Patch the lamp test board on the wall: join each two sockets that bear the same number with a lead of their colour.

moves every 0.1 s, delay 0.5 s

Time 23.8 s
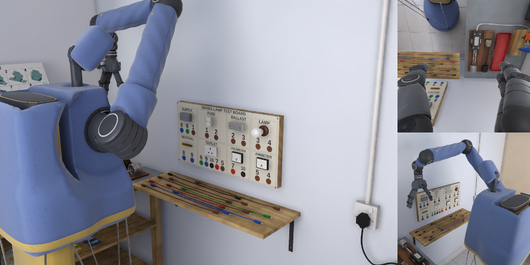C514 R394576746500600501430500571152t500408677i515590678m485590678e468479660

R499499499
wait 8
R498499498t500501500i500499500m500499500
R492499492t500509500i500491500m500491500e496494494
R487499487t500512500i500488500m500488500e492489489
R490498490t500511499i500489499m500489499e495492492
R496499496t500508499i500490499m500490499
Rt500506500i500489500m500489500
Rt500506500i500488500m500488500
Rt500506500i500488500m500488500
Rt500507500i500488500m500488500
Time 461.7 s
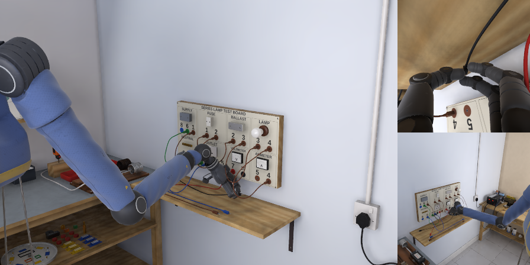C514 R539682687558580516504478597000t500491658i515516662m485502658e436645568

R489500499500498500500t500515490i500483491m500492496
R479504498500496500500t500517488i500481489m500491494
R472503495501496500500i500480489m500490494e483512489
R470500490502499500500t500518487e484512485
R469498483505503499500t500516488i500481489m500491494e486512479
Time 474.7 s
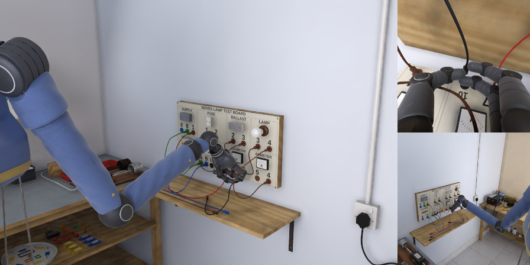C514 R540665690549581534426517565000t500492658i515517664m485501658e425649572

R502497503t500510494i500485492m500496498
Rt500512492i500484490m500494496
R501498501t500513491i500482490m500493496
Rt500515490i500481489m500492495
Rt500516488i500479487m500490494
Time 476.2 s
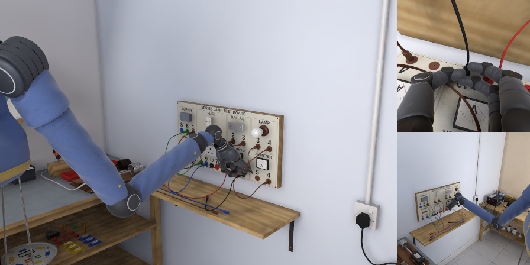C514 R544662696548581533425518564000t500493658i515517664m485499657e430643579

R499498499t500508494i500484491m500500498
R498499497506505499500t500495499i500495495m500512502
R498500496511509499500t500488502i500501497m500516503
R497500496513511499500t500487502m500516504
R497500495513511499500i500502499
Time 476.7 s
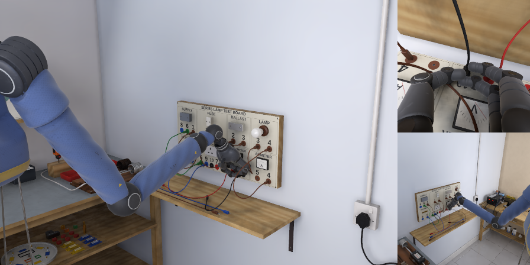C514 R544662696548581533425518564000t500493657i515517663m485499657e431642580

R497500496513511499500t500497500
R498501498513511498500e473506509
R499502498513511498500t500501500
R499502498512510498500
R499501498512510498500
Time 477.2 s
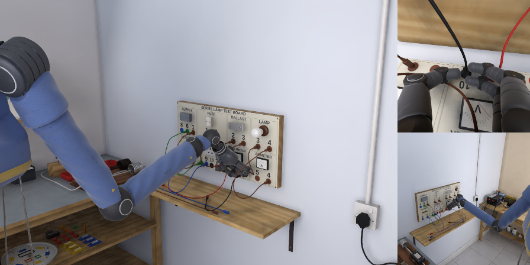C514 R544663696553575539434508575013t500481659i515518660m485515660e423646579

R499501499512510498500
R499500499508507499500
R499499499
hold
hold
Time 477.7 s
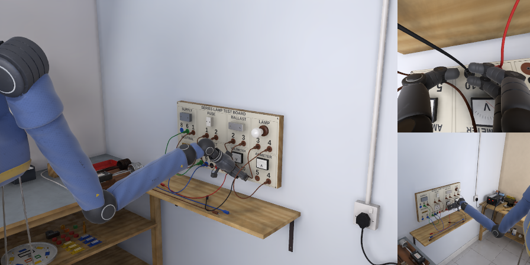C514 R544664695562565544449491585015t500480659i515518660m485518660e408650582

R499499500t500504500i500496500
R499500500499500499500t500505500
Rt500505500i500495500
Rt500504500i500495500
R499499500t500503500i500501500
Rt500503500i500501500
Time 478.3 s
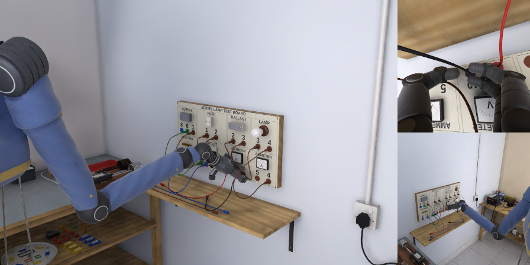C514 R544665695567559545457481588015t500480659i515518660m485519660e402651584

Rt500503500
Rt500504500
hold
Rt500504500
R500499502t500501498i500497499m500497499
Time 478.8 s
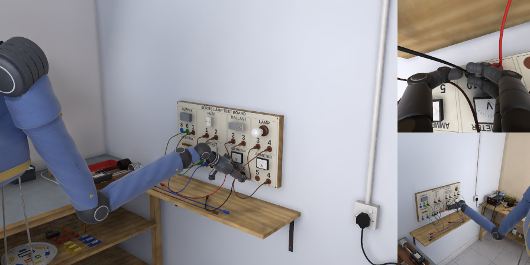C514 R544665695567559545457482589007t500487659i515514660m485519660e402651584

R501498504t500501498
R502498506
R503498507
R504497508
R504497508
R505497507
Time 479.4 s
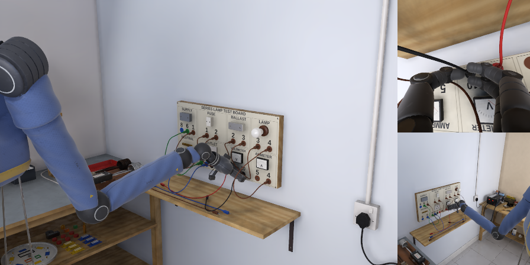C514 R544665695567559544457482589003t500490658i515514660m485519660e402651584

R506497506500500500500
Re505494510
R505497506
hold
hold
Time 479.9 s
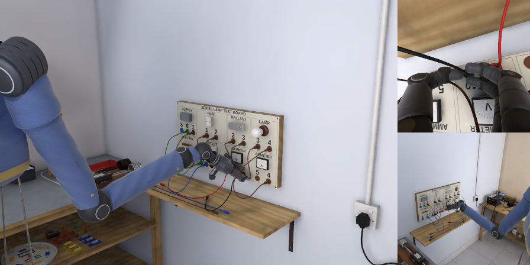C514 R545665696567559545457482588003t500489657i515512658m485516658e403650585

R502498503t500503500
R500498499t500498501i500503501m500501501
R499498498t500493502i500505502m500502502
R500498498t500492501i500506501
Rt500493501i500505501
Rt500497501i500504501m500502502
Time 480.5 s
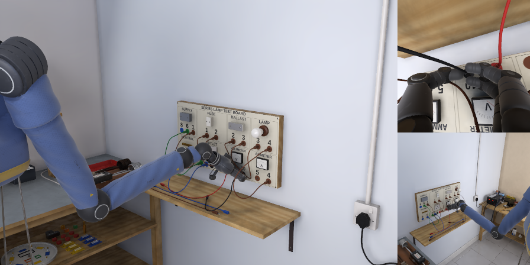C514 R545665696567559545456482588003t500489657i515512658m485516658e403650585

Rt500499500
hold
Rt500506500i500496500
Ri500495500
Ri500494500m500499500
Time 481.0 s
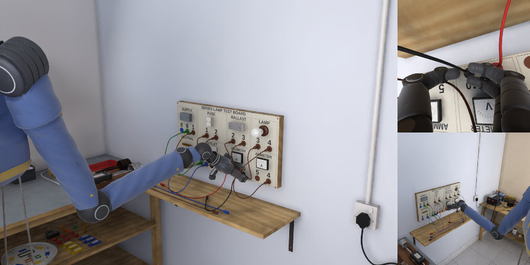C514 R545665696567559545457482588013t500481658i515517660m485517659e402651585

Rt500504500i500500499m500499500
R499499499m500501500
Rt500503500i500501499m500501500
Rt500504500
hold
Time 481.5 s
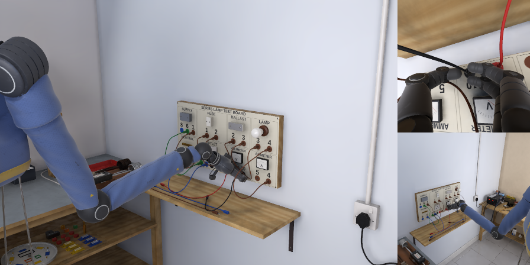C514 R545665695567559545457482588010t500485659i515516661m485518660e402650585

Rt500501500
Rt500501498i500497499m500497499
hold
R500499501
R500499502
R500499503i500498499
R501498504
R502498505
R502498506
R503498505500501501500
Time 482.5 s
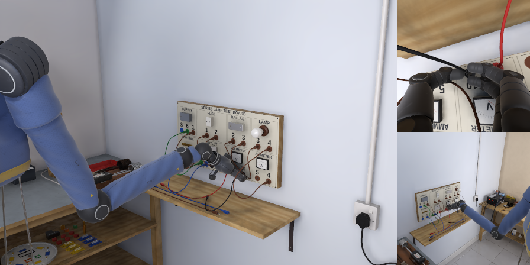C514 R545665696567559545457482588005t500490658i515516660m485518659e402650585

R503498504
Rt500504499i500499500m500500501
hold
Rt500505498i500498499m500499500
hold
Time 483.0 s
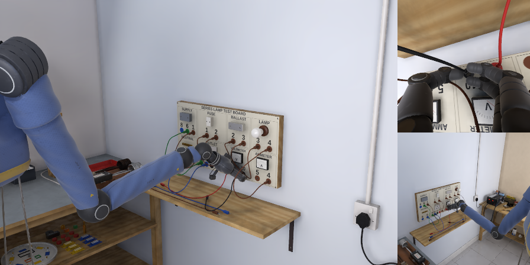C514 R545665696567559545456482588004t500488658i515514659m485516658e403650585

R503498503i500498499
R501498501t500502499i500500499m500500501
R499498499t500495500i500503500m500503502
R497497499t500490501i500505501m500504502
R496495499t500490501i500505501m500505502
R493490498t500494501i500505501m500505502
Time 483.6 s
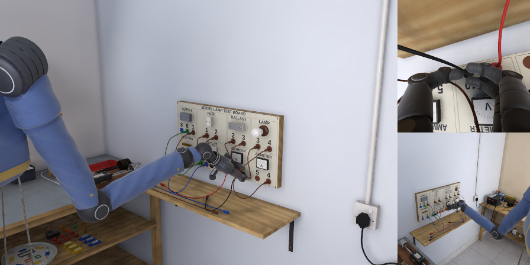C514 R545665696566559546456482588003t500489658i515514659m485515657e403650585

R489485496i500504501
R483481491i500501500m500501500e493504496
R478480485e489506492
R471485478t500501500i500499500m500499500e483510484
R465491473e478513477
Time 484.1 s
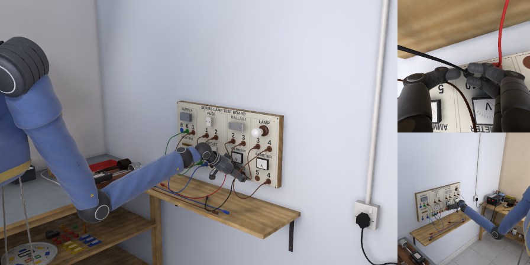C514 R544665696566560545457482588014t500481658i515517659m485518659e402651585

R462496472499498501500e476513474
R462500474498495502500e476512475
R467503479496491504500e479508483
R474505485495488505500
R479507490495486506500
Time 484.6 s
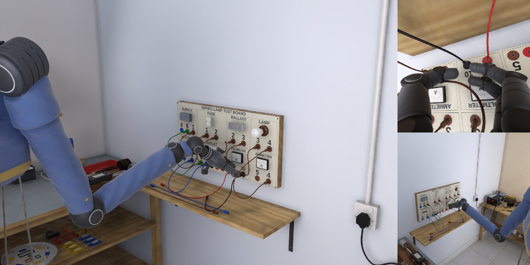C514 R534657689566560545457481588019t500479659i515520660m485520660e396654579

R483508493495485507500
R486509498495485507500
R489509503495486507500
R491511507494486507500
R491513511494486507500
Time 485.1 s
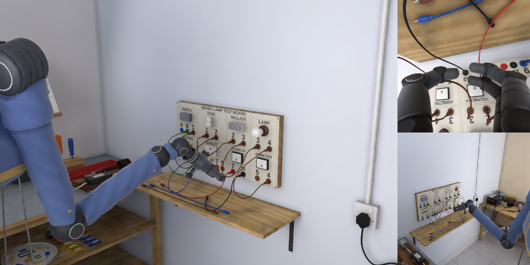C514 R516658677557565550447483583018t500479659i515520660m485519660e384660568

R492515514495486506500
R493516516495486506500
R495515517495488506500
R497512515496490505500
R498506508498494503500
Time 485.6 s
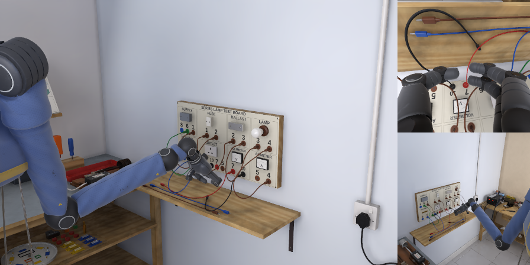C514 R508664677534576555428483567018t500479659i515520660m485519660e376654584

hold
R498498499
hold
hold
hold
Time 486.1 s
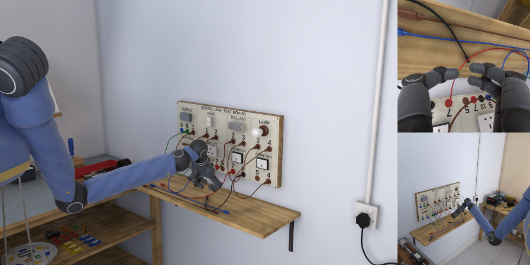C514 R505674686512583554416480550018t500479659i515520660m485519660e381647598

hold
hold
hold
hold
hold
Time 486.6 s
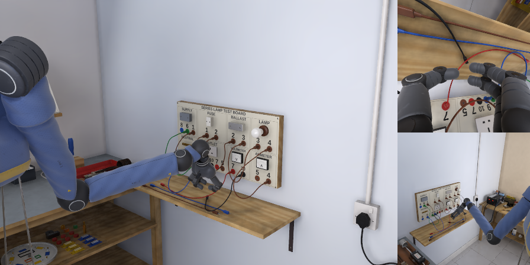C514 R505674687510584554415479548018t500479659i515520660m485519660e381646600

hold
hold
hold
hold
R498510503500498500500
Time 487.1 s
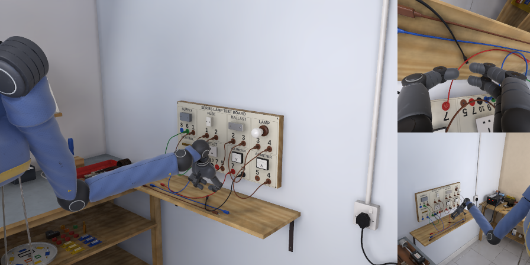C514 R505674687510584554415479548018t500479659i515520660m485519660e381646600

R497522505501495500500
R497526506502495500500
R498523508501496500500
R500517510500497500500
R502511512
